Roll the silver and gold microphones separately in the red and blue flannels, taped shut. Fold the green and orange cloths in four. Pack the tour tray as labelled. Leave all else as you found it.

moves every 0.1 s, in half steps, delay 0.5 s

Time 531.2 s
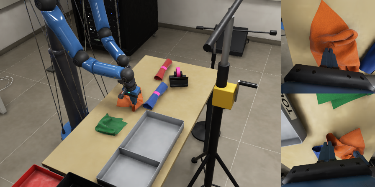C537 R478776590510598517413501549002e403713621 L465789632504599490587492452002e430719710

R496470504491502496500 L539458523500500496500
R494468505492502497500 L539456523499500494500
R495468503492500497500 L538454521501500493500
R494468505491500496500 L534456519501500493500
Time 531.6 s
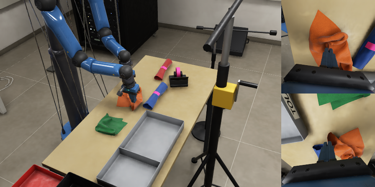C537 R477773590512598513413504548002e401714623 L469782635506599489587490452002e430719713

R496468504491500496500 L532456515499500494500
R495466503492500497500 L531456513499498494500
R496464504492500497500 L530456512499498494500
R496462504491502496500 L528454511499500494500
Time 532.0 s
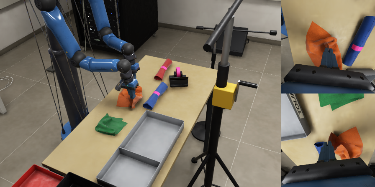C537 R476767591514599507413509549002e398716626 L477773639510599488586486452002e431720715

R496462504493502495500 L527454509499500494500
R496460504493500495500 L528452506499500494500
R496460504493500495500 L526454507499500494500
R497458504493500495500 L524454508499498494500
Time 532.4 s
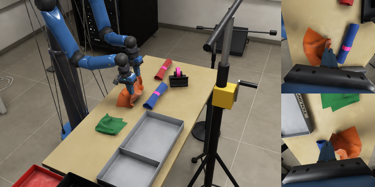C537 R475758592517598499414516548002e396718628 L486762643515598488586481452002e433720716

R497458504493500495500 L523454506498498492500
R497460504495502494500 L520456504498500492500
R496462502495502494500 L517460503499500494500
R496462502495500494500 L513460503497500495500
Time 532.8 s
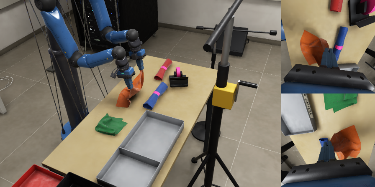C537 R474751593521598494415521547002e394719630 L491752645519597487585477452002e435719714

R498462501495500494500 L512458501496500493500
R498460501495500494500 L511458499496500493500
R498460501495500494500 L509458500496500493500
R498462501495500494500 L509460500496500493500
